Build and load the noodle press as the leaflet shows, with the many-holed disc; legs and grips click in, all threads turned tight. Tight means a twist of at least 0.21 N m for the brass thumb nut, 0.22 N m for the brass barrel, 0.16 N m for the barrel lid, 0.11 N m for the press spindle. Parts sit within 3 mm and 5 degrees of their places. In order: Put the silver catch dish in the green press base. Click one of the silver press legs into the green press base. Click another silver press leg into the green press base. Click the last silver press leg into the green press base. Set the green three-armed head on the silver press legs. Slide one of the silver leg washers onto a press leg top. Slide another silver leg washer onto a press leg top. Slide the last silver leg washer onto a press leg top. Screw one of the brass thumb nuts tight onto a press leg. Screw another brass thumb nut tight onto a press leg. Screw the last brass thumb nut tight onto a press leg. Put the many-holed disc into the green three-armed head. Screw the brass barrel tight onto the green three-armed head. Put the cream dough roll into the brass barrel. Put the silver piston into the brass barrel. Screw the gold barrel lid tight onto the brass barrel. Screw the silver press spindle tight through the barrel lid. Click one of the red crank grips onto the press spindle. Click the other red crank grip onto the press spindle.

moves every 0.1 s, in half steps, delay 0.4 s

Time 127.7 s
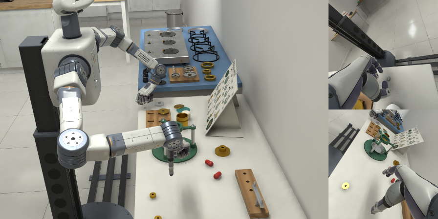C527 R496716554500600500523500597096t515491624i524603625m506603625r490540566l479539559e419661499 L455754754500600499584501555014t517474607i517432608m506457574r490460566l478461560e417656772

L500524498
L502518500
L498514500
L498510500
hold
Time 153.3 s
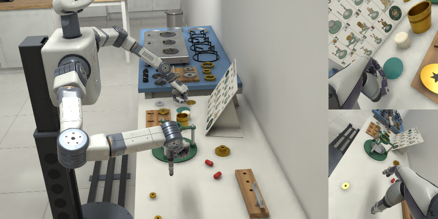C527 R496716554500600500523500597096t515491624i524603625m506603625r490540566l479539559e419661500 L506751749501600501411500545005t518470607i519445609m507456565r490458559l478459553e421654771

L482462380r500499498
L483462378m500499498l500500499
L483462376i500505497e542522480
L481462373l500499499e555524474
L481464377
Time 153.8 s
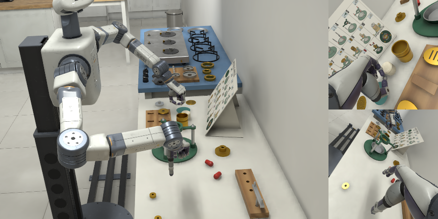C527 R496716554500600500523500597096t515491624i524603625m506603625r490540566l479539559e419661500 L502739720500600501411500545005t518470607i519445608m507456567r490458560l479459554e421651772

L481464375
L481466375500500502500
L481468375
L481468375e583534420
L481468375e582530408
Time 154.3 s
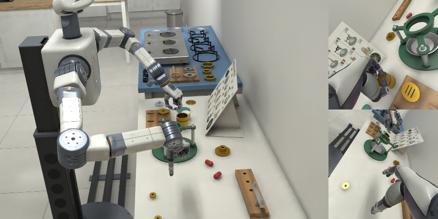C527 R496716554500600500523500597096t515491624i524603625m506603625r490540566l479539559e419661499 L497729686501600501411500545005t518470607i519445608m507455565r490458558l478459553e433658766

L481472373t499498499i501505497e579528396
L481476377t499499499i501504497e570526389
L482482383i501504498m500501501r500501501l501501501e558524389
L484498400m500501502e541524400
L486516422498498500500r500501502l501501502e522524422
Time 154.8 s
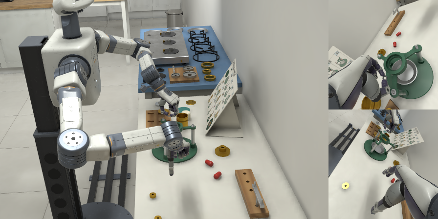C527 R496716554500600499523501597096t515491624i524603625m506603625r490540566l479539559e419661499 L492720652500600500411500545005t518470607i519445608m507455565r490458558l478458552e455668746

L491534455m500500502
L497540486
L500528498
hold
hold
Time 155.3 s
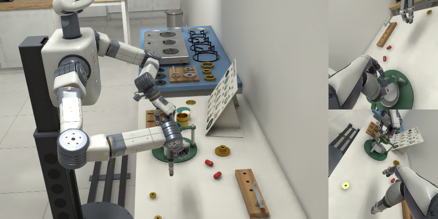C527 R496717553500600500523500597096t515491624i524603625m506603625r490540566l479539559e419661499 L487718623499600500410499544005t517470607i519445608m507456566r490459559l479459554e468675718

hold
L502500500
L504502502
L504506502
L502508500
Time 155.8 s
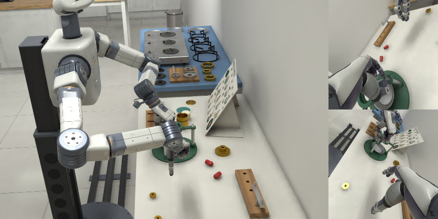C527 R496716554500600500523500597096t515491624i524603625m506603625r490540566l479539559e419661499 L487724621500600500410500544005t517470607i519445608m507456567r490459560l479460554e467678716

L502508500
L502508502
hold
L500502498
L500502496
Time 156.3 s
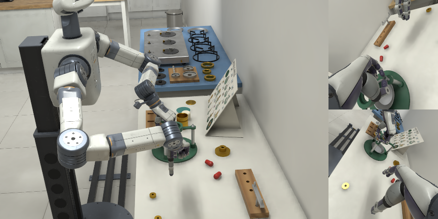C527 R496716554500600500523500597096t515491624i524603625m506603625r490540566l479539559e419661499 L488724621500600500410500544005t517470607i519445608m507456567r490459560l479460554e467678717

L498502498
L496502500
L496502502
L500502504
hold
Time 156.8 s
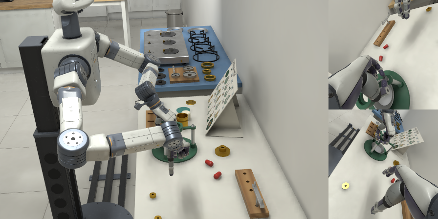C527 R496716554500600500523500597096t515491624i524603625m506603625r490540566l479539559e419661499 L488726621500600500410500544005t517470607i519445608m507456567r490459560l479460554e467679716

L502500500
L502500498
hold
L498502498
hold
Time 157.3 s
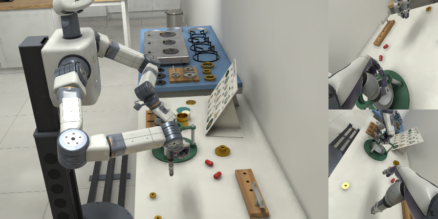C527 R496716553500600500523500597096t515491624i524603625m506603625r490540566l479539559e419661499 L487726622500600500410500544005t517470607i519445608m507456567r490459560l479460554e466679717

L498502502
hold
L500504500
L502508500
L500510500
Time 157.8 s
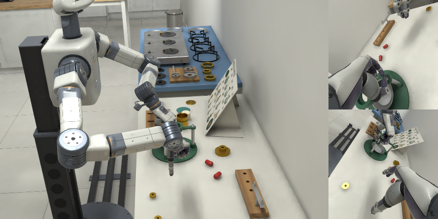C527 R496716554500600500523500597096t515491624i524603625m506603625r490540566l479539559e419661499 L487727621500600500410500544005t517470607i519445608m507456568r490459560l479460554e466679716

L500510500
L500510500
L500508500
hold
hold
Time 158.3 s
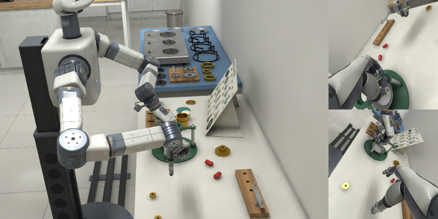C527 R496716554500600500523500597096t515491624i524603625m506603625r490540566l479539559e419661499 L487728621500600500410500544005t517470607i519445608m507456568r490459560l479460554e466680717

R488518503500496500500t500508501i500493500m501493500 L500502500500502502500t500499499i500502498
R474538503500492500500t500513500i500489500m501488500 Lt500500499i500501500
R463552504500488500500t500512500i500489500m500488500 Lt500501500i500499500
R459556506500484500500t500509500i500490500m500488500 Lt500504501i500496501
R453560507500482500500t500512500i500489500m500488500 L500500500t499506500i499493500
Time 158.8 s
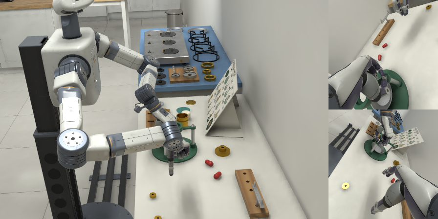C527 R496716554500600500523500597096t515491624i524603625m506603625r490540566l479539559e419661499 L488729621500600499410500544005t517470607i519445608m507456568r490459560l479460554e465680717

R447562507500478500500t500513500i500489500m500488500 L500498500t500503500i498488500m500500503r500500502l500500502
R447560507500480500500t500511500i500489500m500493500 L500494500i498488500m500500505r500500503l500501504
R451552507502482500500t500503500i500495500m500495500 L500488500t501497500i499494500m500500505l500501504
R457548508502486500500t500502500i500496500m500497500 L500478500i500499500m500500504r500500502e510484499
R467546505500490500500m500498500 L502464502i501503500r500500502
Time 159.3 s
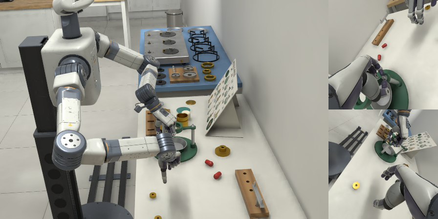C527 R486730555500600500511500599064t515507625i524586626m506585625r490540566l479539559e415662499 L487729621499600499411499545009t517473607i519442608m507456568r490459560l479460554e465680717

R482542502t501510499i500494499m500495499r500500498l500500499 L501446512500494500500i500502500l500500501
R494536501t501504499i500497499m500498499r499500500l501500500 L501436532500488500500r500500502
R500522502t501500500i500501500m500500501l500500501 L503448571500478500500r500501501
Rt500496501m500502501r500500501 L503468607502468500500r500501501e474480576
L501486627502460500500e461484588
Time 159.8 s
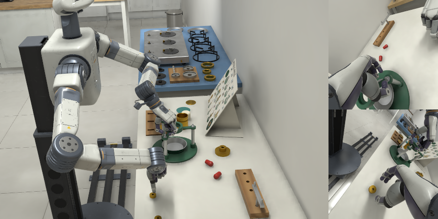C527 R474744557500600500496500600045t515517625i524576626m506576625r490540566l479539559e412665500 L487724622499600499411500545013t517472607i517433608m507456574r490459564l479461559e467677717

Rt499499500 L502496633500454500500e448488589
L502502631500450502500e443488585
L502504633502446502500e437486580
L502506635502444500500e434484576
L502508635502444500500e433482567
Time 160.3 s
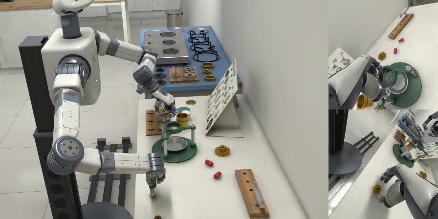C527 R473749557500600500495500600042t515518625i524575625m506575626r490540566l478539560e411668501 L488713643500600499403500523012t517472607i517434608m507456574r490460566l479461559e462672732

L502508633502444500500e435476562
L502508633502446500500e434468557
L502508633502448500500
L503506629502454500500
L502506617502462500500
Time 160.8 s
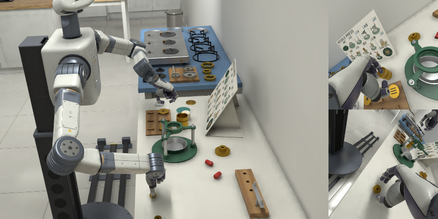C527 R473749557500600500495500600042t515518624i524576625m506575626r490540566l478539560e411668501 L488714679500600499404499473012t517472607i517434608m507456574r490460566l479461559e445668754

L501506605502470500500
L501506585500478500500
L501504566500486500500
L502502538502492500500
L501500512
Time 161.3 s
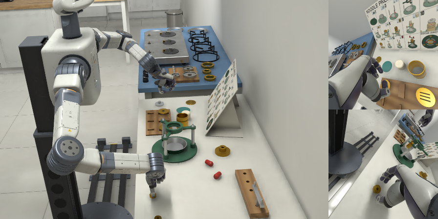C527 R473749557500600500495500600042t515518624i524576625m506575626r490540566l478539560e411668501 L489716714500600500425500434012t517472607i517434608m507456574r490460566l479461559e426659768

L500500500500500500500
L500500498
hold
hold
R500508500500498500500
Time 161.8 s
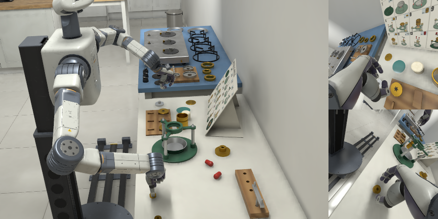C527 R473749557500600500495500600042t515518624i524576625m506575626r490540566l478539560e411668501 L489717728500600500434500425012t517472607i517434608m507456574r490460566l479461559e419654772

R500518500
R500524500
R500524498
R500520500
R500514500
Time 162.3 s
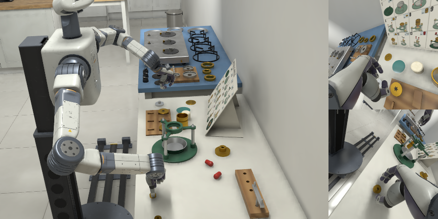C527 R473750557500600500494500600042t515518624i524576625m506575626r490540566l478539560e411669501 L489717728500600500434500425012t517472607i517434608m507456574r490460566l479461559e418654772

hold
R500502500
Rt500505500i500495500m500494500
hold
Rt500505500i500495500m500494500
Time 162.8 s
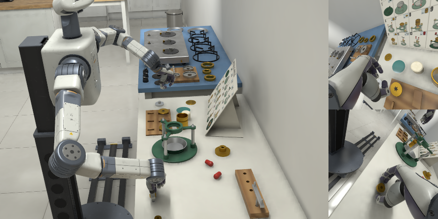C527 R473755557500600500494500600042t515518624i524576625m506575626r490540566l478539560e412673503 L489717728500600500434500425012t517472607i517434608m507456574r490460566l479461559e418654772

Rt500504500i500495500m500494500
Rt500504500i500495500m500494500
Rt500504500i500495500m500494500
Rt500504500i500495500m500494500
Rt500505500i500495500m500494500
Rt500499500i500494500m500499499
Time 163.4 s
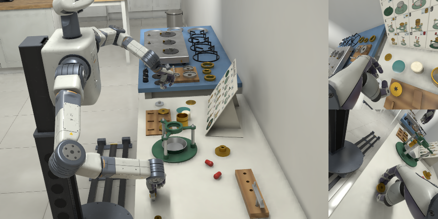C527 R473756557500600500494500600031t515524624i524570626m506568626r490540566l478539560e411673503 L489717728500600500434500425012t517472607i517434608m507456574r490460566l479461559e418654772

Rt500505499i500498499m500497498
Rt501511497i499497498m500495497r500500498l501500498
Rt501516496i499496498m500494498r500500497
Rt501512497i499496499l501501497
Ri499494498r500500497l501500497
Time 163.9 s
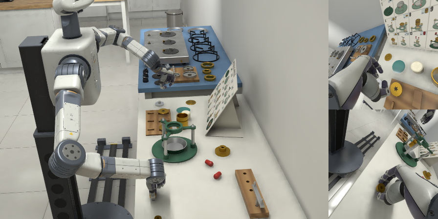C527 R473755557500600500494500600022t515526625i524563626m506562626r490540566l478539560e411673503 L489717728500600500434500425012t517472607i517434608m507456574r490460566l479461559e418654772

Rr500500497
Rt501511497i499494498r500500497l500500498
Rr500500497l500500498
R500496500t501512497m499494498l500500498
R500476502500498502500i499494499r500501497l500501498
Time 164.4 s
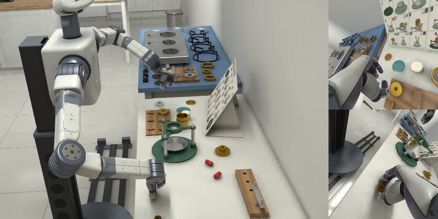C527 R473756557500600500494500600020t515528624i524564625m507562625r490540563l479540557e411673503 L489717728500600500434500425012t517472607i517434608m507456574r490460566l479461559e418654772

R501452508500496502500l500501498
R507438531500488500500t501513497l500501498
R512430556500480500500i499493498r499501499
R518426582500472500500l500501499
R522424599500464500500
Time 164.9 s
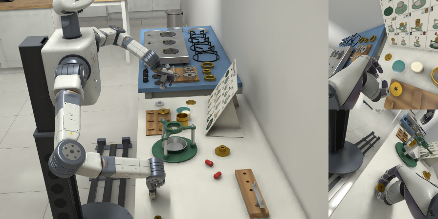C527 R473754557500600500494500600020t515528624i523564625m506561626r490540559l479540553e412672503 L489717728500600500434500425012t517472607i517434608m507456574r490460566l479461559e418654772

R523426607500458500500t501514496r500501499
R525426609500454500500m500494497
R523430609500454502500i499492498r500501499
R523432611500456502500m500493497r500501499
R523438611500460500500
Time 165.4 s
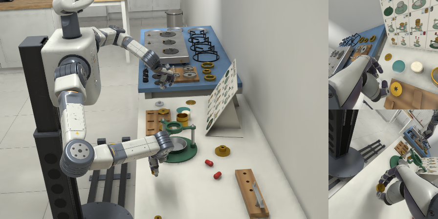C527 R476737571500600500477500597019t515528624i523564626m506561626r490541557l478541551e421675506 L489717728500600500434500425012t517472607i517434608m507456574r490460566l479461559e419654772

R523448609500464500500
R520472599502470502500
R516498578502480500500
R509524547500488500500
R502540516500494500500
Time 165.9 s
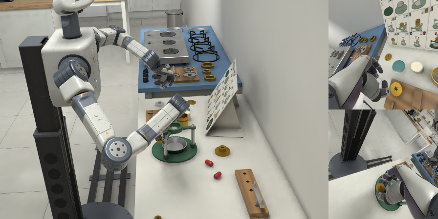C527 R483716603500600500436500577019t515528624i524563626m506561625r490543556l478541551e449685528 L489717728499600500434500425012t517472607i517434608m507456574r490460566l479461559e419654772

R500532502
hold
hold
hold
R500502500
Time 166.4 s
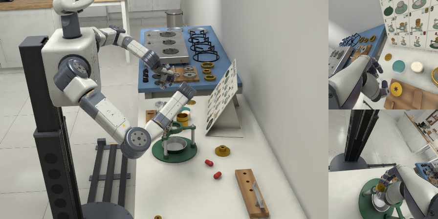C527 R486717621499600499424500565019t515528624i524563626m506561625r490543556l478541551e461688546 L489717728500600500434500425012t517472607i517434608m507456574r490460566l479461559e419654772

R502504502t500514496i499492497m500494498
R502508504500500502500
R502508504
R500508502
R500508502
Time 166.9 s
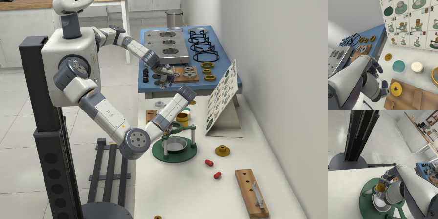C527 R486719621499600500424500565019t515528624i524563626m506561625r490543556l478541551e461688546 L489717728500600500434500425012t517472607i517434608m507456574r490460566l479461559e418654772

R500508500
R500508500
R500510500
R500512500
R500510500
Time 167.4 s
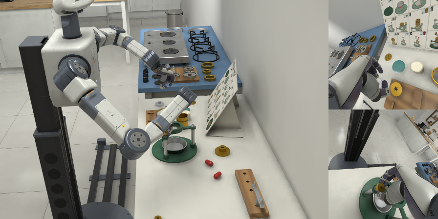C527 R487721622498600500424499565019t514528624i524563625m506561626r490543556l478541551e461689547 L489717728500600500434500425012t517472607i517434608m507456574r490460566l479461559e418654772

hold
R500500500
hold
hold
hold
